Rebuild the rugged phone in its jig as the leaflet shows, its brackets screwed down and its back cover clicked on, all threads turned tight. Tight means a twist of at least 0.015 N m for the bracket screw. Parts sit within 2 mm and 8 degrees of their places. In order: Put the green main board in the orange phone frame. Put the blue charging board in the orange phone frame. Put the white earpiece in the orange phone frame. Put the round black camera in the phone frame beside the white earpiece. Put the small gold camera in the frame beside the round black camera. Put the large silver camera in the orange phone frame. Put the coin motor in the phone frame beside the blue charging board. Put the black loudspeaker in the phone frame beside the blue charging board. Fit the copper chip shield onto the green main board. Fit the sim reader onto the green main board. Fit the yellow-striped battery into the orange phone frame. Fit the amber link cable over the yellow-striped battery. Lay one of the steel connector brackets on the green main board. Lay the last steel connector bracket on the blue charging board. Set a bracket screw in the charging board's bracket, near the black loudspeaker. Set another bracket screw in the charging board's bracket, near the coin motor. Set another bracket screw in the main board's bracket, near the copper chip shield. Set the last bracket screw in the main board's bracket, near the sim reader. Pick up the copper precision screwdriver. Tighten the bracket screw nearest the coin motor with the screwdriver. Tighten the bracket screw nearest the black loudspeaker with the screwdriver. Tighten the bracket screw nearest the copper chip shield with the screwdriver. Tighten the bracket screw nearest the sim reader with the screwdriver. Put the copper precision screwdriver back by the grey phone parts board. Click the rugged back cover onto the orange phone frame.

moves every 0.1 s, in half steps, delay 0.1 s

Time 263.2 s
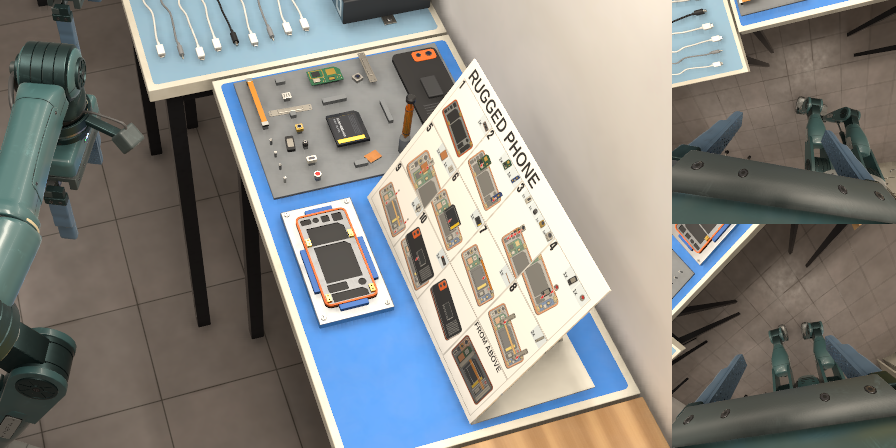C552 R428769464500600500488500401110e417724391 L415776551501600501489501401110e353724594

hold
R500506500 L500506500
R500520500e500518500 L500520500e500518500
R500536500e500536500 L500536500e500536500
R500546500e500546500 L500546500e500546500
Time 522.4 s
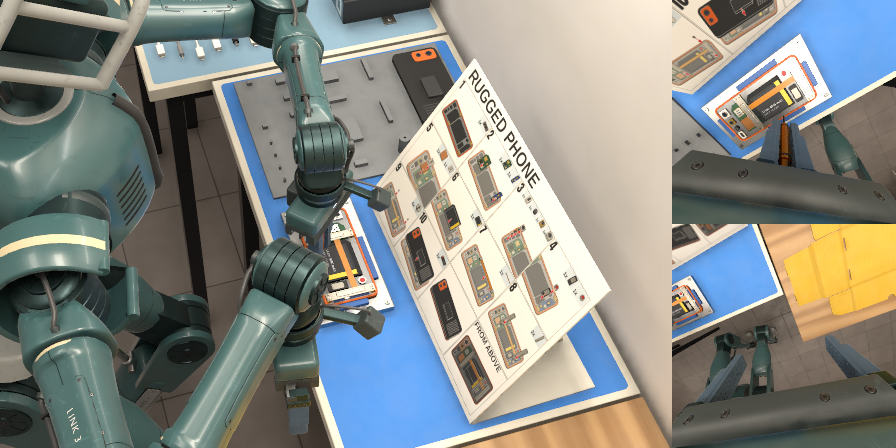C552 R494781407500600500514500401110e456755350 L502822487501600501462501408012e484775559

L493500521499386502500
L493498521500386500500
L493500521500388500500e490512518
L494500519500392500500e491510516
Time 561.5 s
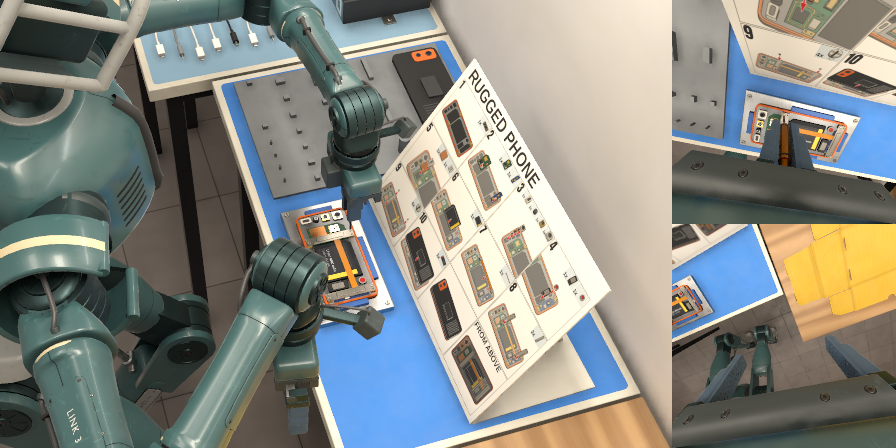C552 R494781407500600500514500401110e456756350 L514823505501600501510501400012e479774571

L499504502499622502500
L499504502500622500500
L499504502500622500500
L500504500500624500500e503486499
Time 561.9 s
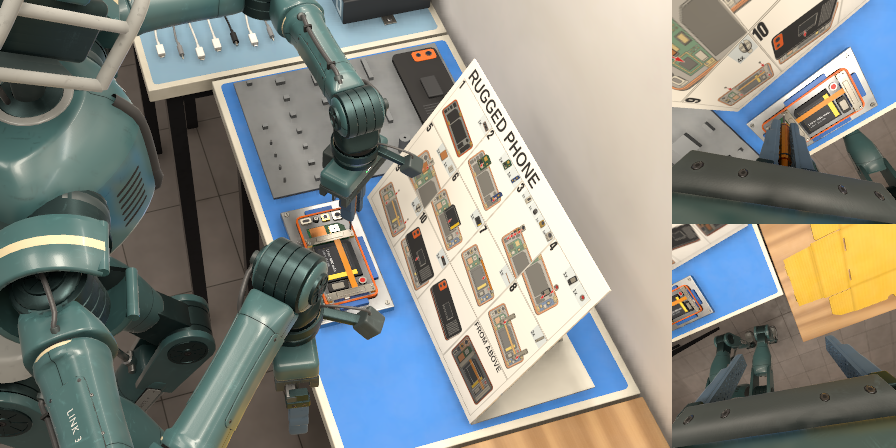C552 R494781407500600500514500401110e456755350 L514823505501600501437501422012e480772571

L500504500500622500500
L500504500500622500500
L500504500500622500500
L500504500500622500500
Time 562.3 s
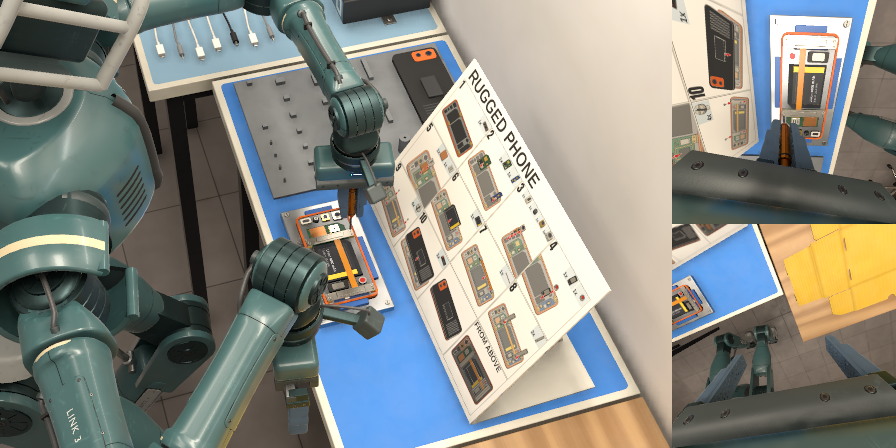C552 R494781407500600500514500401110e456755350 L514823505501600501400501501012e480770571

L500504500500622500500e498492504
L500504500500622500500
L500504500500622500500
L500504500500622500500
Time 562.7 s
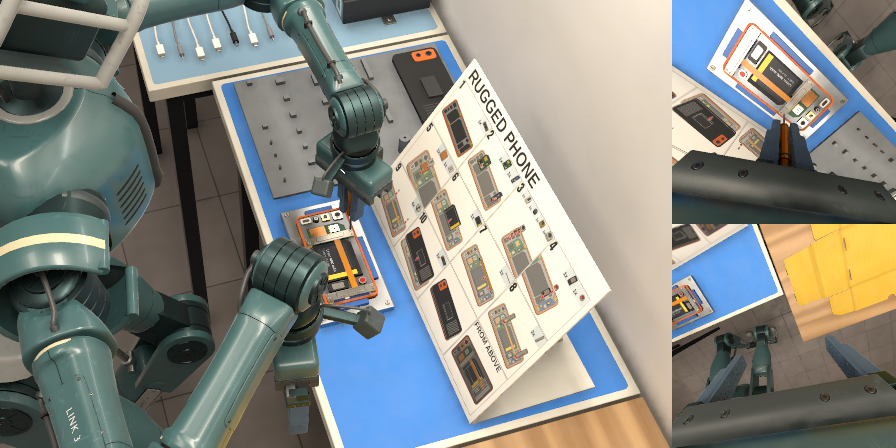C552 R494781407500600500514500401110e456755350 L514823505501600501438500578012e480768571

L500504500500622500500e502488501
L500504500500622500500
L500504500500622500500
L500502500500622500500
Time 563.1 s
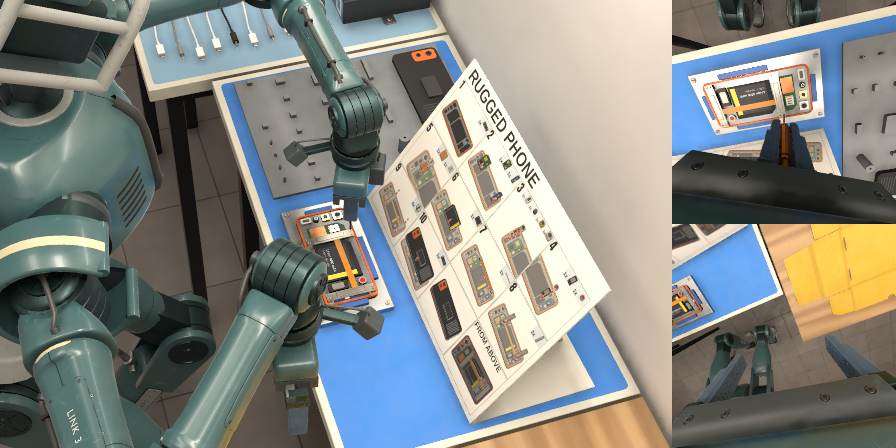C552 R494781407500600500514500401110e456756350 L514823505501600501522499598012e480767571

L500502500498612499500
L500502500499572502500
L500502500499528502500
hold
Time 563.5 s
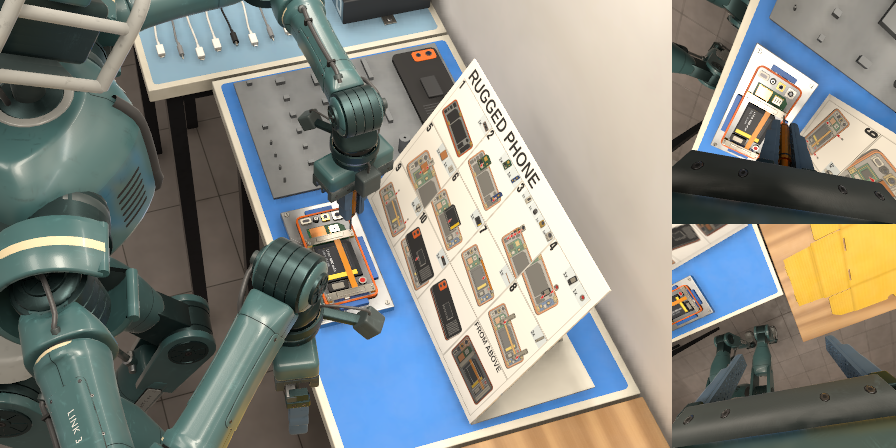C552 R494781407500600500514500401110e456756350 L514823505501600500582499557012e480767572

hold
L500498500
L500496500500490500500
L500494500500450500500e499492502
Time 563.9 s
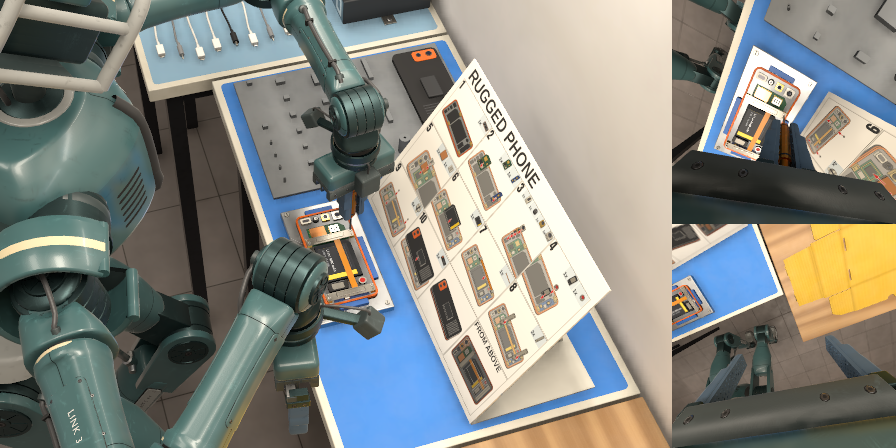C552 R494781407500600500514500401110e456756350 L514823505500600500583500555012e480767572

L500496500500406500500
L500500500500384500500
L500502500500378500500
L500500500500378500500e500502500
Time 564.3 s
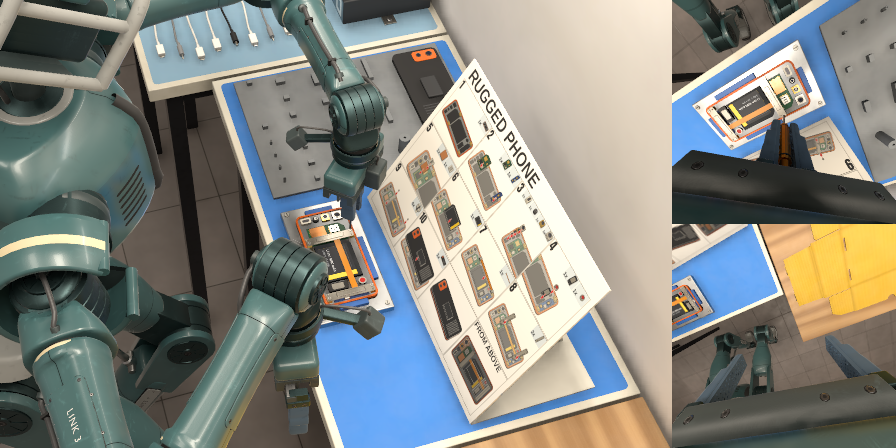C552 R494781407500600500514500401110e456755350 L514823505501600500530500595012e480766572

L499500502500380500500
L499500502502380501500
L500500500502380501500
L501500498500378500500e501502498
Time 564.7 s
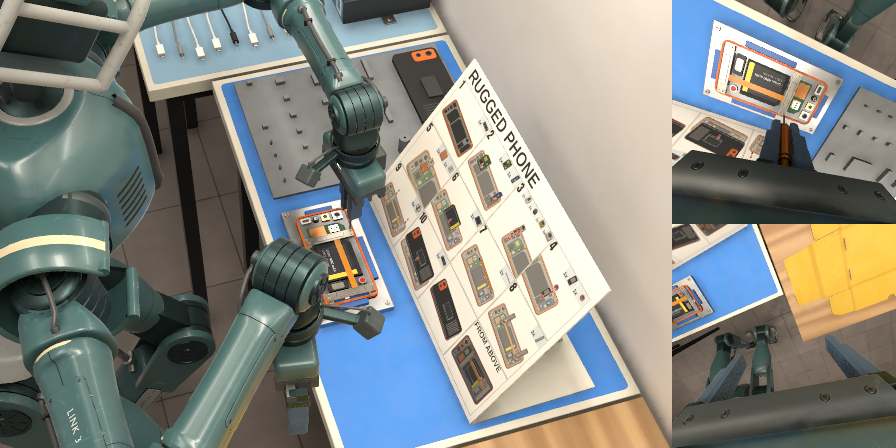C552 R494781407500600500514500401110e456756350 L514823505501600501436500577012e480768571

L500500500500378500500
L499498502500380500500
L500500500500380500500
L500500500500378500500
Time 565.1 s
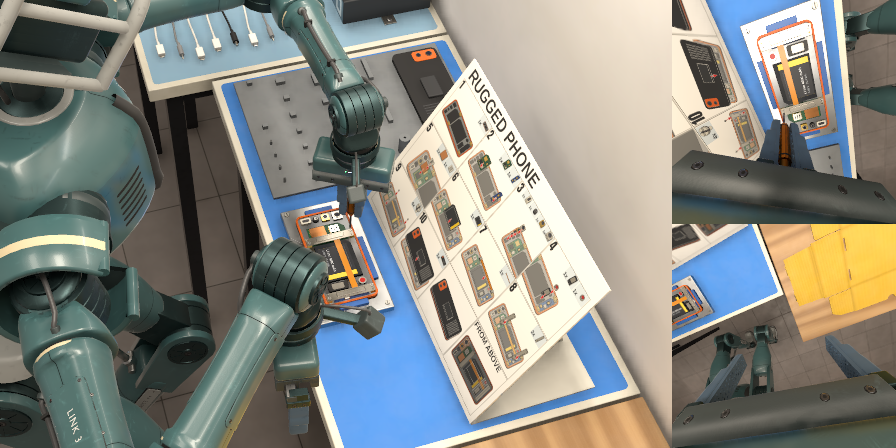C552 R494781407500600500514500401110e456755350 L514823505501600501400501509012e480769572

L500500500500380500500e502502496
L500500500500380500500
L500500500500378500500
L498500499500380500500
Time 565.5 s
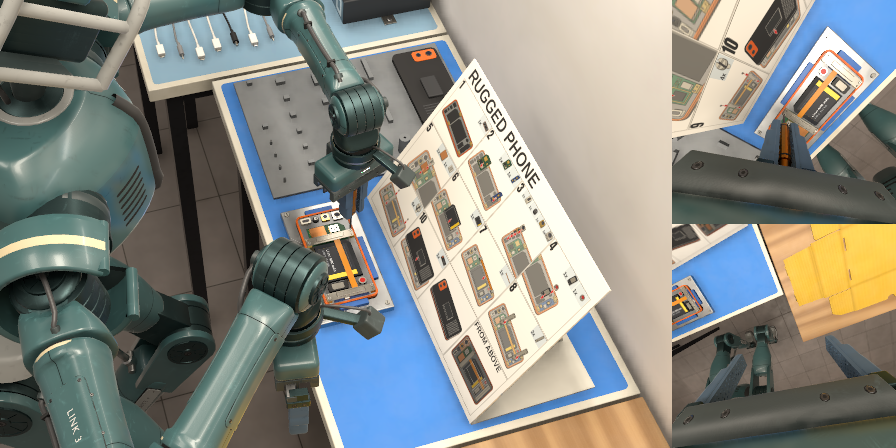C552 R494781407500600500514500401110e456755350 L514823505501600501430501428012e480770571

L501500498500380500500
L501500498500378500500e502504496
L500500500500378500500
L500500500500378500500
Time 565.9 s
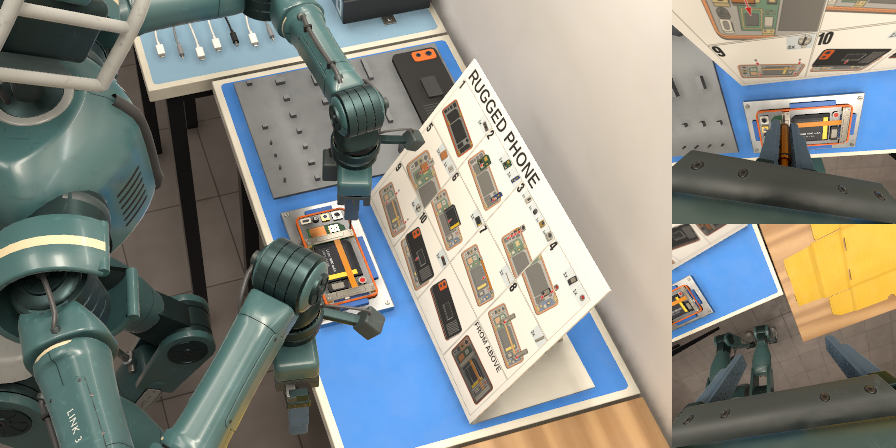C552 R494781407500600500514500401110e456756350 L514823505500600501511501401012e480772571

L500500500500378500500
L500500500500378500500
L500500500500378500500e498508499
L500500500500378500500
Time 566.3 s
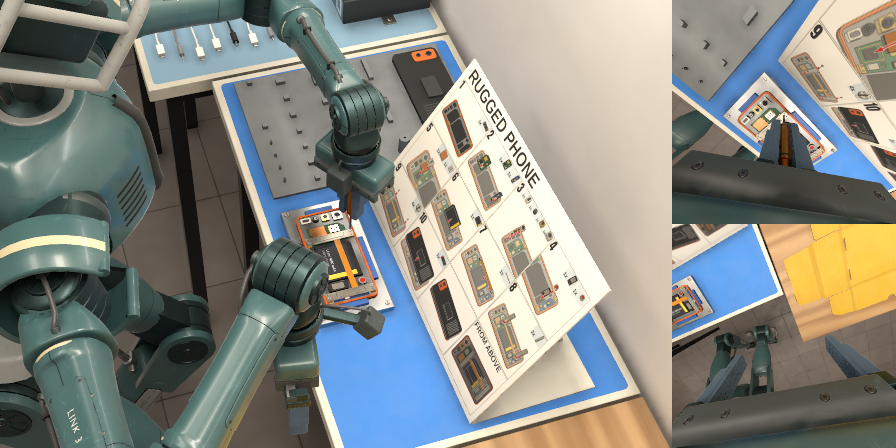C552 R494781407500600500514500401110e456755350 L514823505500600500590500457012e479775571

L500500500500388500500
L500504500500428500500
L500508500501482498500
L500506500500546500500
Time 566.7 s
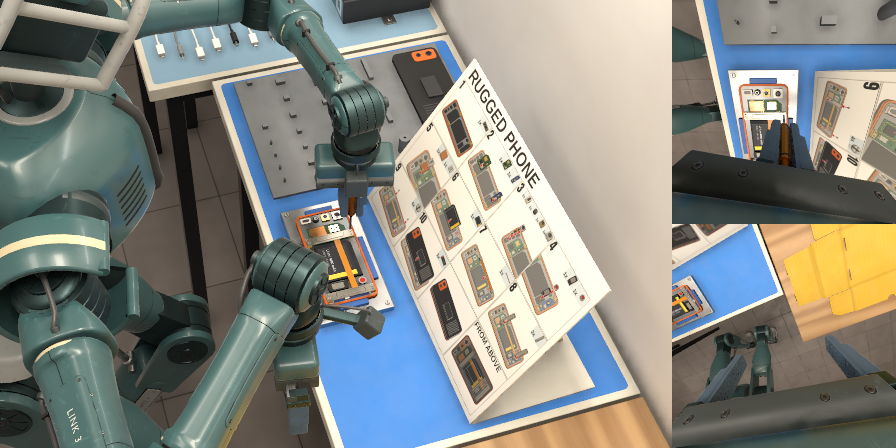C552 R494781407500600500514500401110e456755350 L514823505501600500600499508012e479777570

L500506500500594500500e500490504
L500506500500618500500
L500506500500624500500
L500506500500624500500e501488503
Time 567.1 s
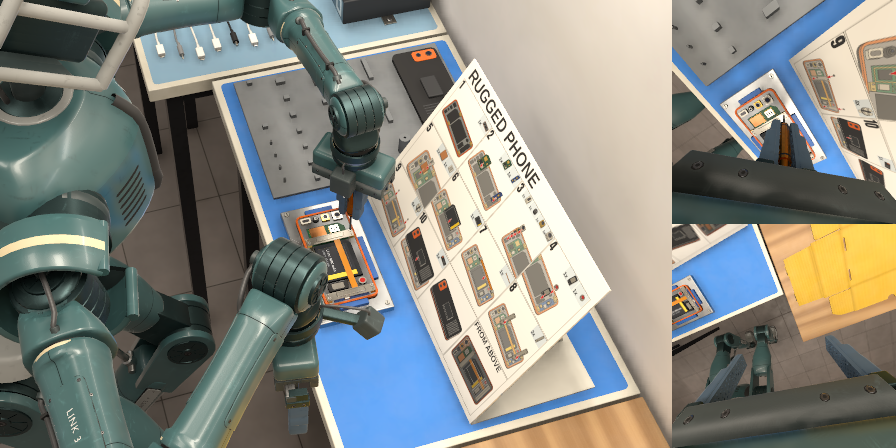C552 R494781407500600500514500401110e456755350 L514823505501600500584500446012e479776571

L500506500500624500500
L500506500500624500500
L500506500500622500500
L500506500500624500500e501488503
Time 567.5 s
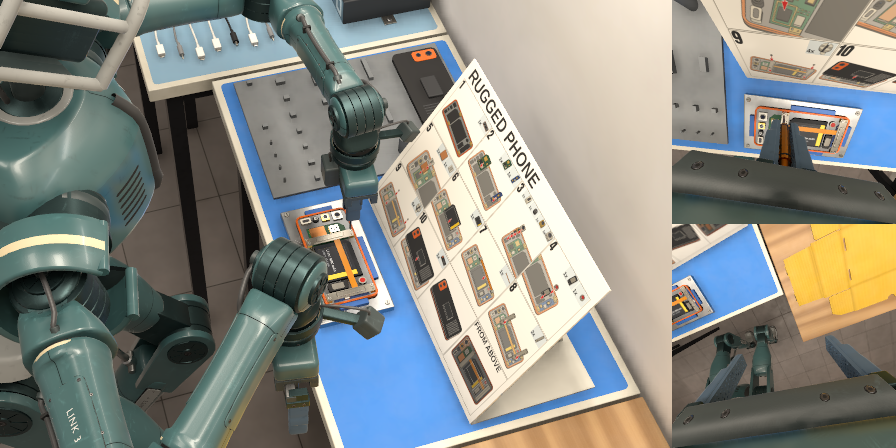C552 R494781407500600500514500401110e456755350 L514823505501600501510501400012e479773571

L500506500500624500500
L500506500500624500500
L499506502500622500500
L499506502500624500500e503488499
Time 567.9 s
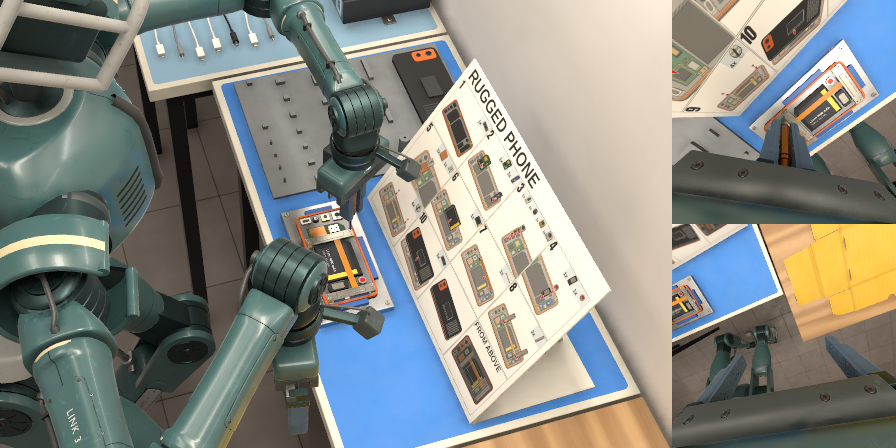C552 R494781407500600500514500401110e456756350 L514823505501600500422501438012e480771571

L500506500502624501500
L500506500502624501500
L499506502500624500500
L499506502500624500500e499492502
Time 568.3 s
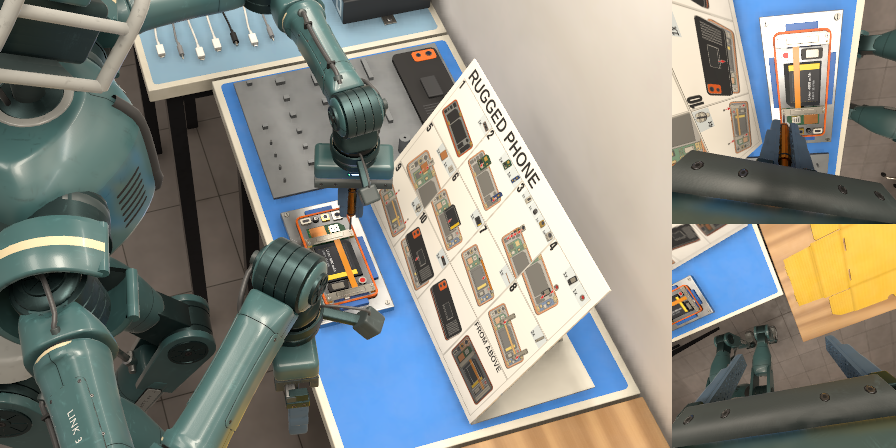C552 R494781407500600500514500401110e456756350 L514823505501600501401501511012e480769571

L499506502500624500500
L500506500500626500500
L502506501500624500500
L502506501502624501500e503490497
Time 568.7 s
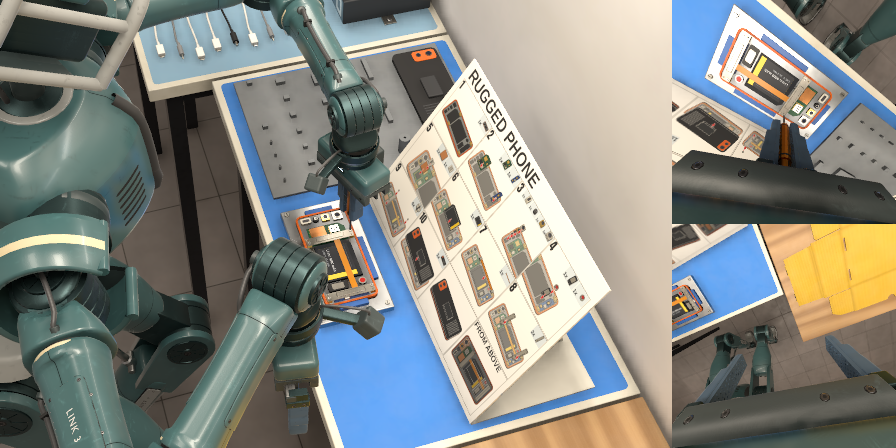C552 R494781407500600500514500401110e456755350 L514823505501600500446500584012e480768572

L500506500500624500500
L500506500500624500500
L500506500500624500500
L500506500500622500500e501494498
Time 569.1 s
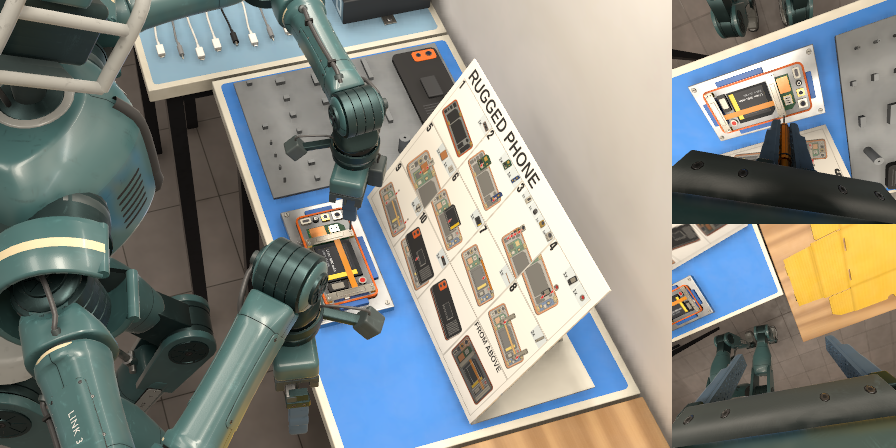C552 R494781407500600500514500401110e456756350 L514823505501600501532499595012e480766572

L500506500500616500500
L500506500500574500500
hold
hold
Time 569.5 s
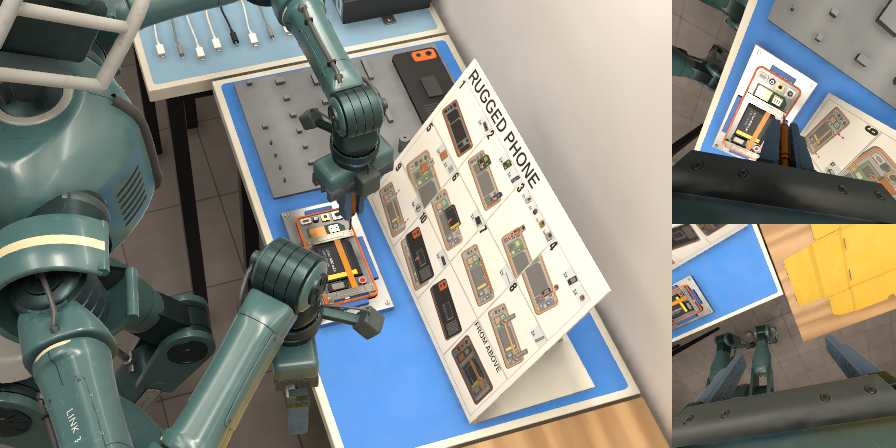C552 R494781407500600500514500401110e456755350 L514823505501600501583499556012e480765571

hold
L500502500
L500498500497494501500
L500496500498454499500
L500498500500408500500
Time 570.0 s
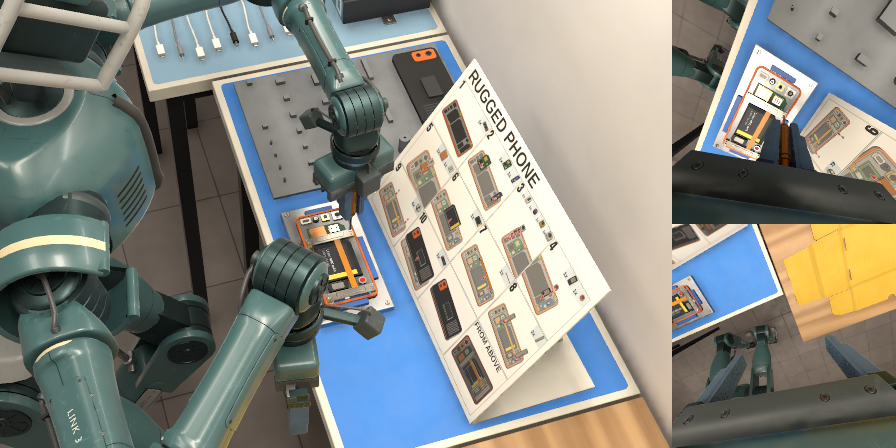C552 R494781407500600500514500401110e456756350 L514823504501600500580500560012e480765572

L500500500500384500500e500500500
L502500501500380500500
L501500503500378500500
L500500500500380500500
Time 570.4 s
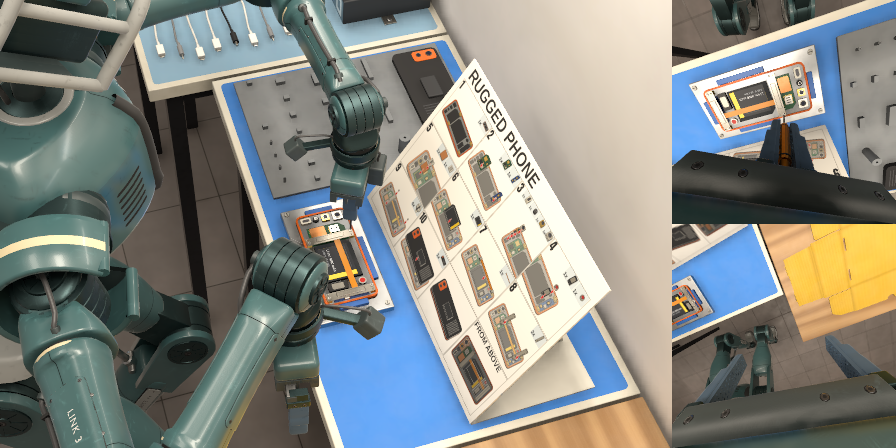C552 R494781407500600500514500401110e456756350 L514823505501600500497500600012e480767572

L500500500500380500500e501500498
L498500499500378500500
L498500499500378500500
L497500501499378502500
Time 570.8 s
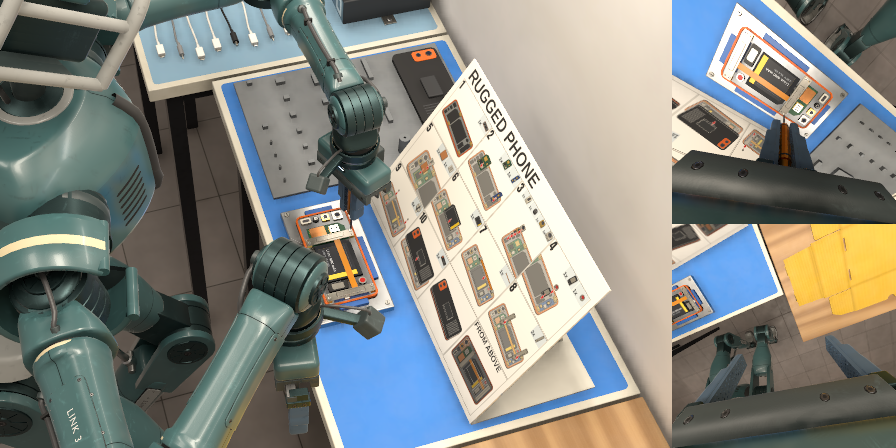C552 R494781407500600500514500401110e456755350 L514823505501600501428501569012e480767572

L500500500499378502500e501504498
L502500501500380500500
L500500500500380500500
L500500500500380500500
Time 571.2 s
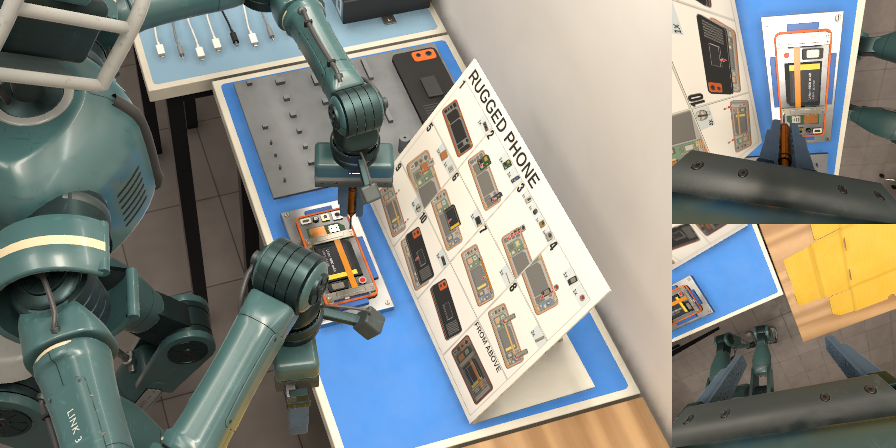C552 R494781407500600500514500401110e456756350 L514823505501600501401501488012e480768572

L500500500500376500500e502502496
L500500500500378500500
L500500500500378500500
L500500500499380502500
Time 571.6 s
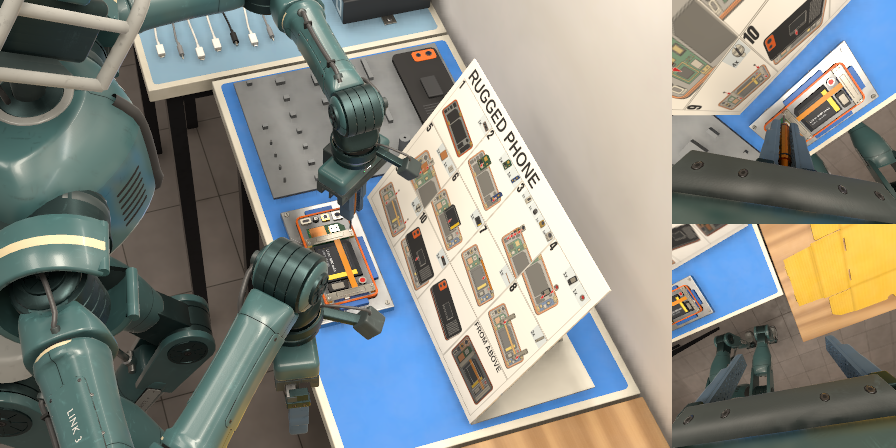C552 R494781407500600500514500401110e456755350 L514823505501600501447501415012e480770571

L501500498500378500500
L500500500500378500500e501504498
L500500500500380500500
L500498500500380500500
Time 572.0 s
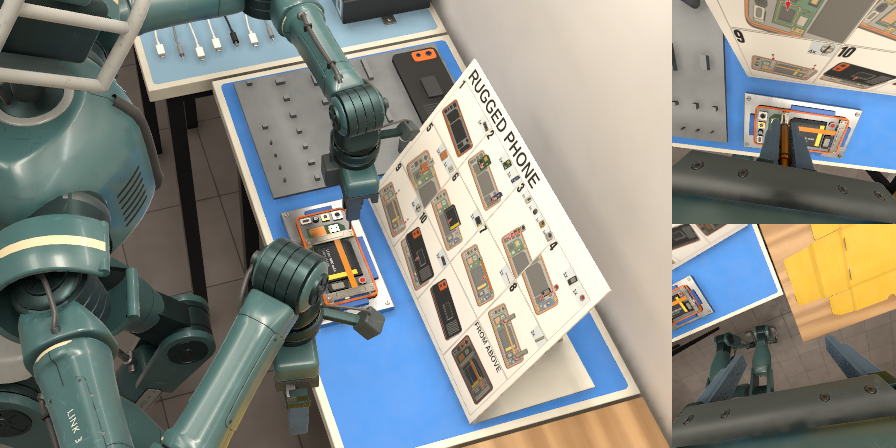C552 R494781407500600500514500401110e456756350 L514823505500600500544500410012e480772571

L500500500500380500500
L500500500500380500500
L500500500500378500500e498508499
L500500500500388500500
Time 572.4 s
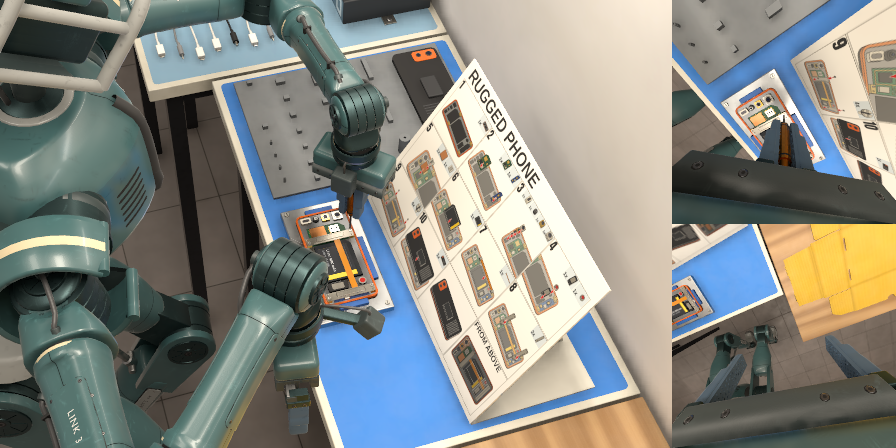C552 R494781407500600500514500401110e456756350 L514823505500600500595500467012e479775571

L500504500500430500500
L500510500500480500500
L500506500500544500500
L500506500500594500500
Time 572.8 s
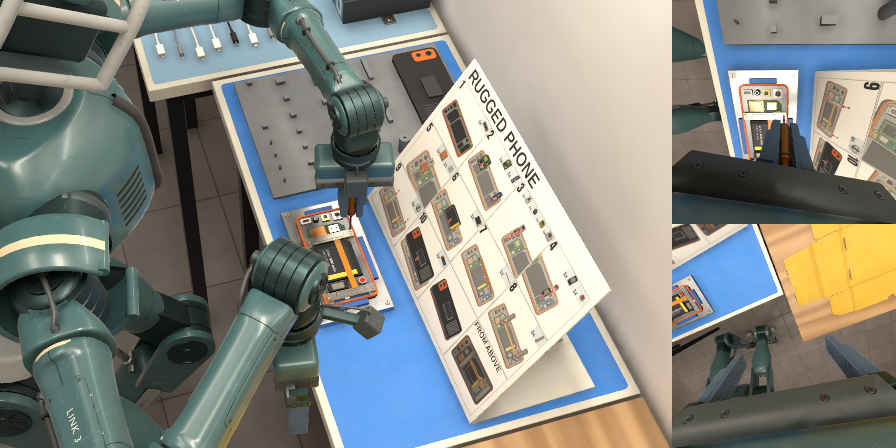C552 R494781407500600500514500401110e456755350 L514823505500600500600500504012e479776571

L500506500500620500500e500488504
L500506500500624500500
L500506500500622500500
L500506500500624500500e502490501
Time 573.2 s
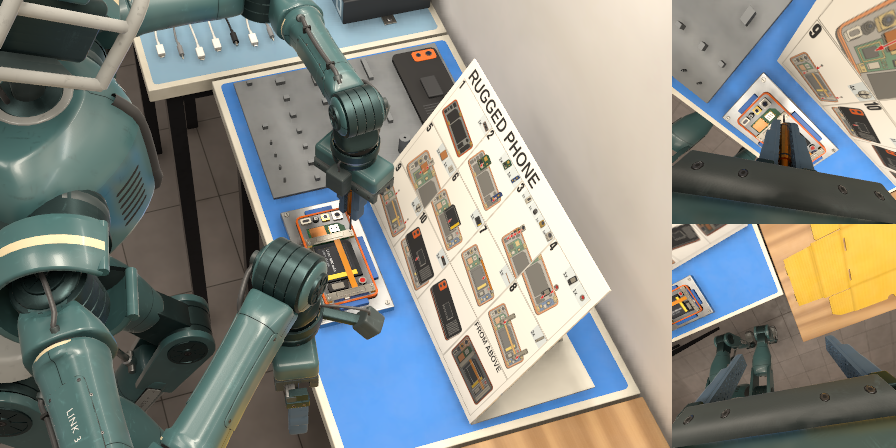C552 R494781407500600500514500401110e456755350 L514823505501600501570500428012e479774571

L500506500500624500500
L500506500500624500500
L500506500500626500500e503488499
L500506500500624500500
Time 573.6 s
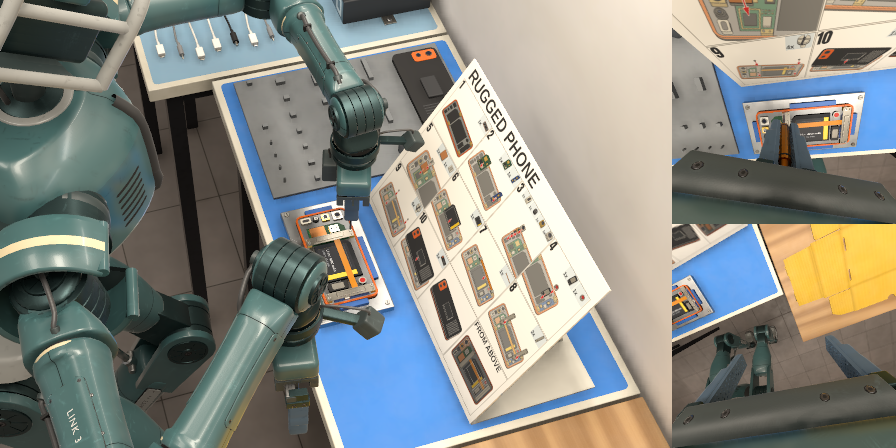C552 R494781407500600500514500401110e456756350 L514823505501600501488501401012e480772571

L499506502500622500500
L499506502500624500500
L499506502502624501500e499494502
L500506500502624501500
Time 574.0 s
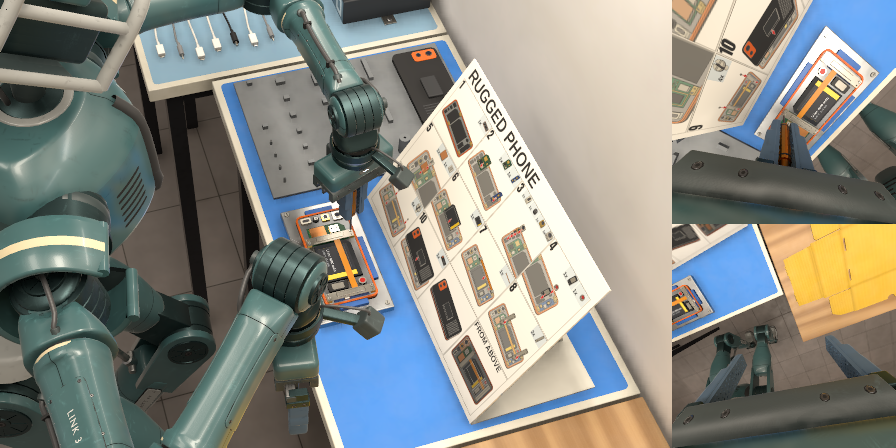C552 R494781407500600500514500401110e456756350 L514823505501600500410501457012e480769572

L500506500502624501500
L499506502500624500500e503488499
L499506502500624500500
L499506502500624500500
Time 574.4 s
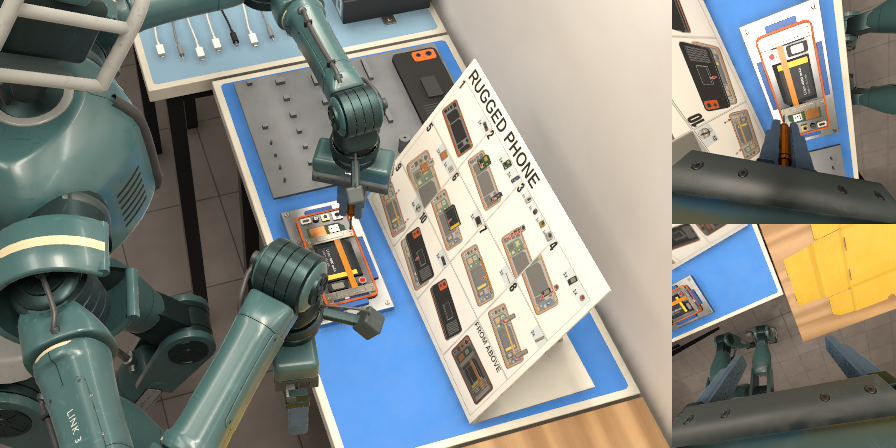C552 R494781407500600500514500401110e456756350 L514823505501600500410501543012e480767572

L499506502502624501500
L500506500502624501500e501496498
L500506500500624500500
L500506500500624500500
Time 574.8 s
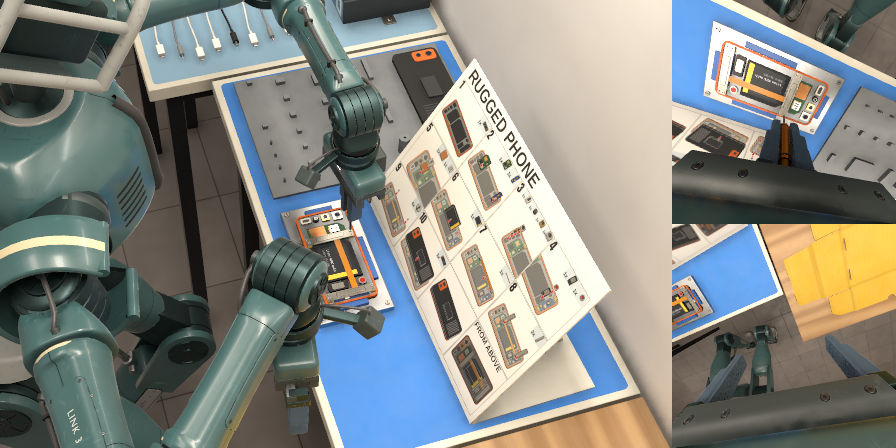C552 R494781407500600500514500401110e456756350 L514823504501600501466500594012e480767571

L500506500500624500500e498496504
L502506501500624500500
L502506501500626500500
L500506500500616500500e499496502
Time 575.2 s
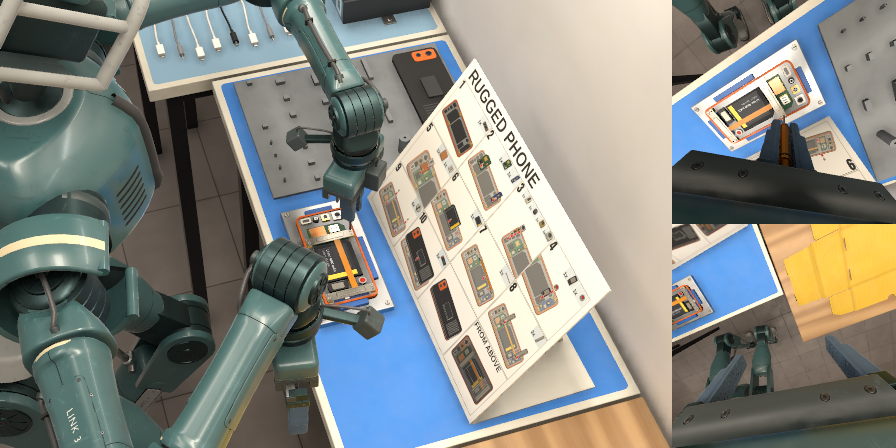C552 R494781407500600500514500401110e456755350 L514823505500600500552499585012e480766571

L500506500500574500500
L500506500500528500500
hold
hold
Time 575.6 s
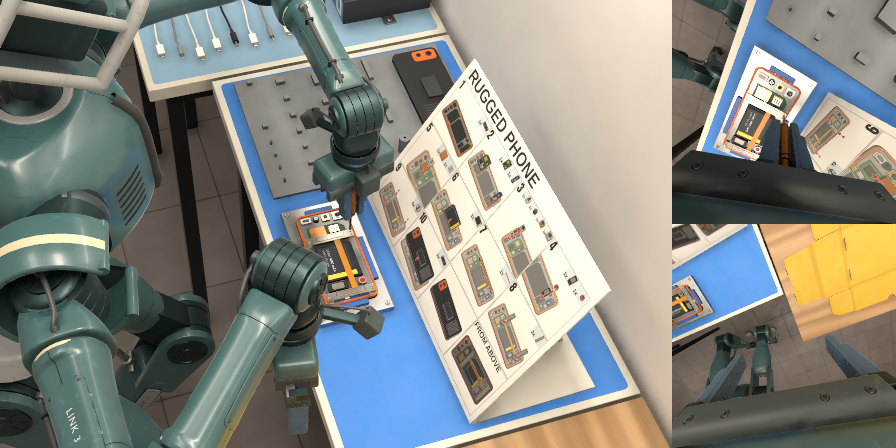C552 R494781407500600500514500401110e456755350 L514823505501600501583499555012e480765571

L500502500
L500498500498494499500
L502498501498452499500
L502498501500408500500e499500502
L500498500500384500500
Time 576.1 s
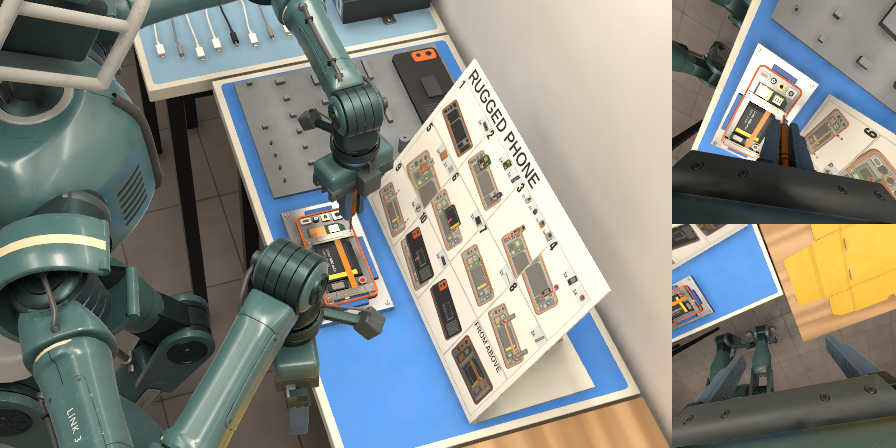C552 R494781407500600500514500401110e456755350 L514823505501600500575499566012e480765572

L500498500500380500500
L499500502500380500500e500500500
L500500500500378500500
L500500500500378500500
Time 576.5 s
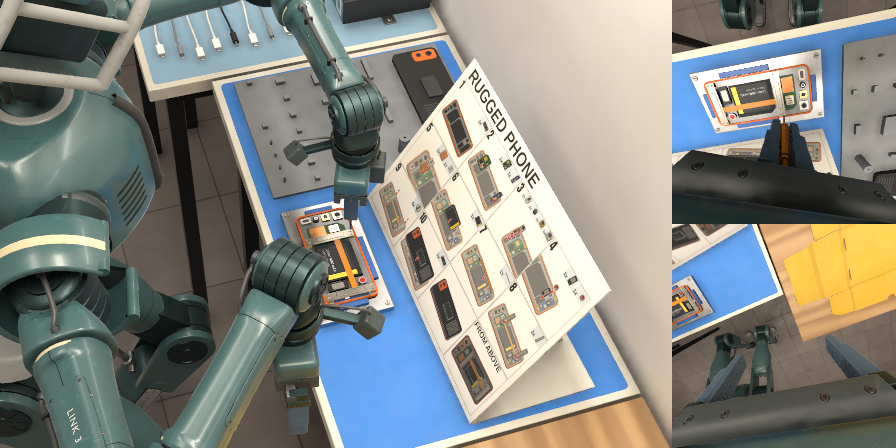C552 R494781407500600500514500401110e456755350 L514823505501600500498500600012e480766572

L500500500500380500500
L500500500500380500500e501502498
L498500499499378502500
L498500499499380502500
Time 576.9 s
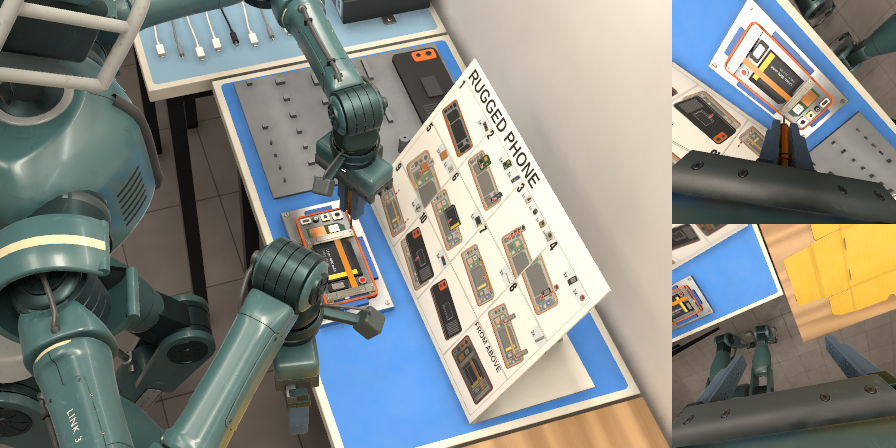C552 R494781407500600500514500401110e456755350 L514823505501600501415501552012e480767572

L499502502500378500500
L500500500500378500500e501502498
L500500500500378500500
L500500500500378500500
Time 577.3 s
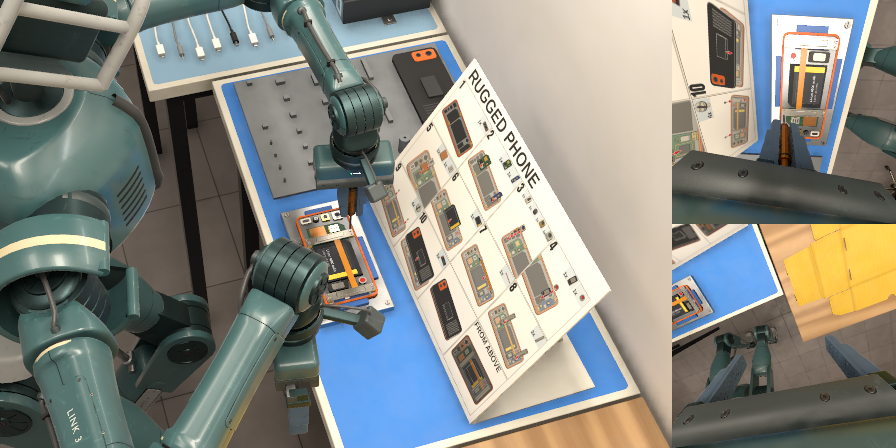C552 R494781407500600500514500401110e456755350 L514823505501600501406501466012e480768572

L500500500500378500500
L500500500500380500500e501502498
L500500500500378500500
L500500500500378500500
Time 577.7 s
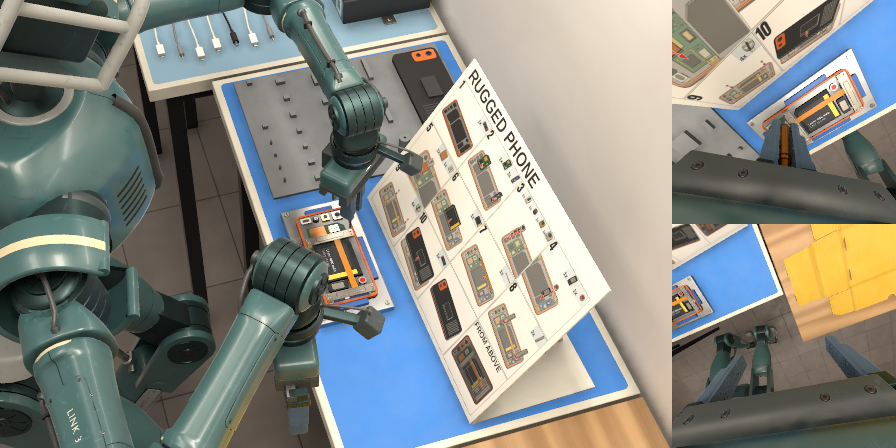C552 R494781407500600500514500401110e456756350 L514823505501600501458501409012e480769571

L500500500499380502500
L501500498500380500500
L501500498500380500500e501504498
L500500500500380500500
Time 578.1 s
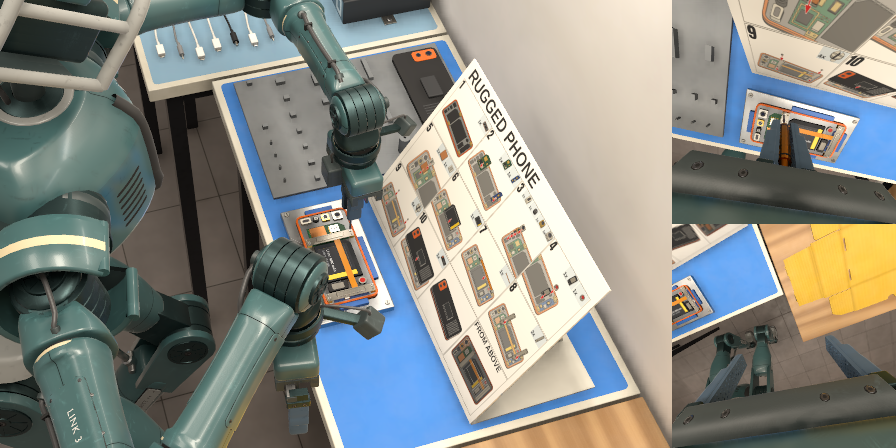C552 R494781407500600500514500401110e456756350 L514823505500600501544500410012e480772571

L499498502500378500500
L500500500500378500500
L500500500500388500500
L500506500500430500500
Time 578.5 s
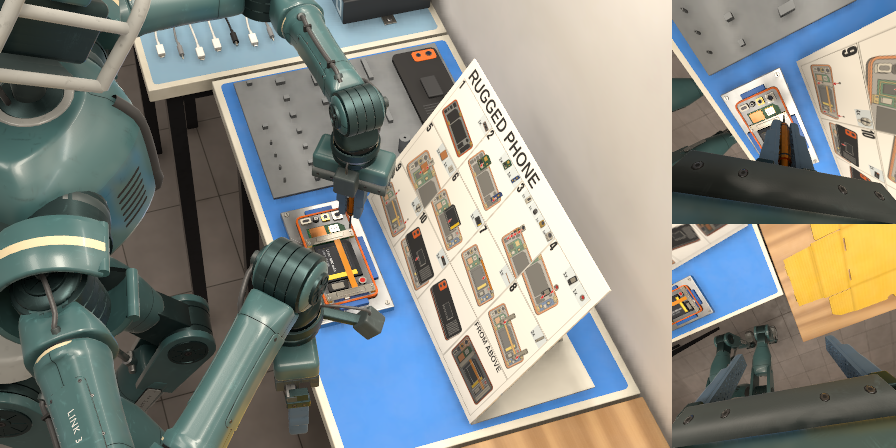C552 R494781407500600500514500401110e456756350 L514823505500600500598500478012e479774571

L500508500500474500500
L500506500
hold
L500504500500500500500
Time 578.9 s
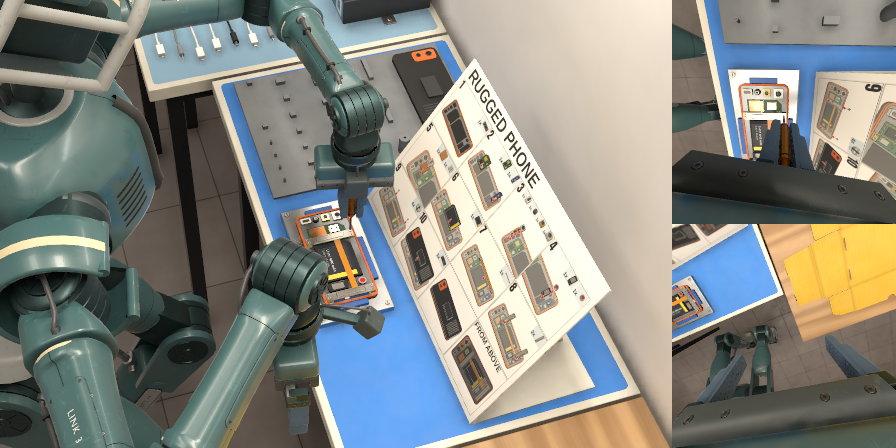C552 R494781407500600500514500401110e456756350 L514824505500600500600500510012e479775571

hold
L500504500500508500500
L500504500500550500500e503488499
L500504500500596500500
L500504500500618500500
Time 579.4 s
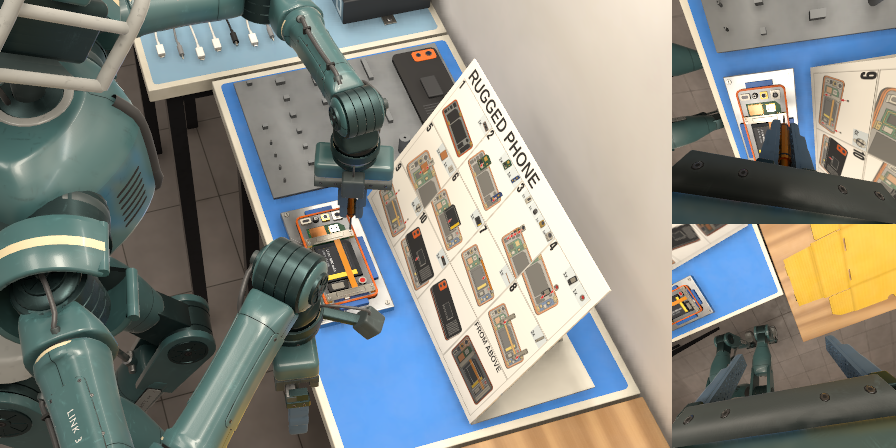C552 R494781407500600500514500401110e456756350 L514824505500600500597500475012e479773571

L500504500500616500500
L500504500500590500500
L500504500500560500500
L500504500500546500500e499494502
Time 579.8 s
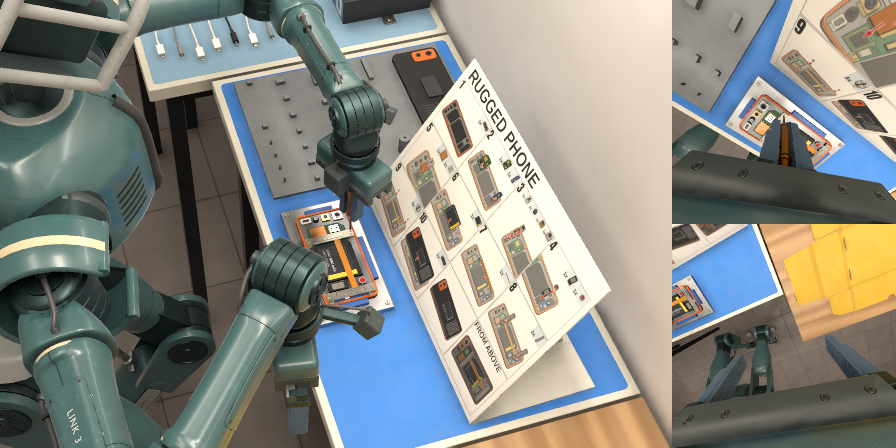C552 R494781407500600500514500401110e456756350 L514824505501600501565500424012e479773571

L500504500500542500500
L500504500500540500500
L500504500500546500500
L500504500500574500500
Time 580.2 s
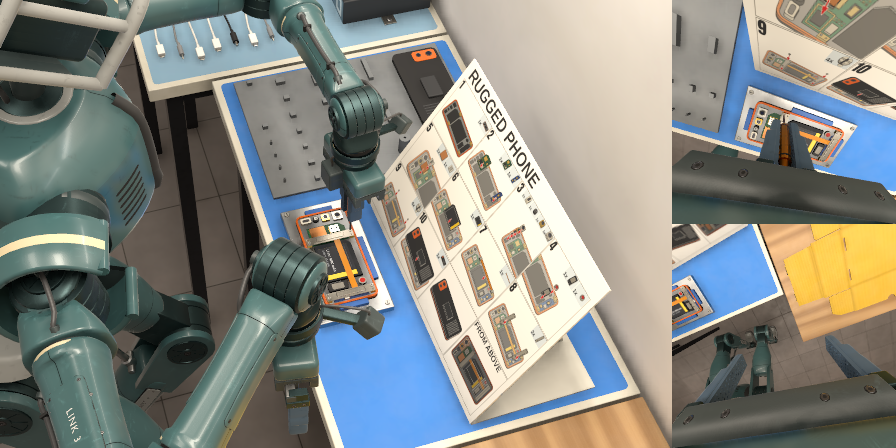C552 R494781407500600500514500401110e456755350 L514824505501600501539500408012e479772571

L500504500500604500500e502488501
L500504500500618500500
L500504500500624500500
L500504500500624500500
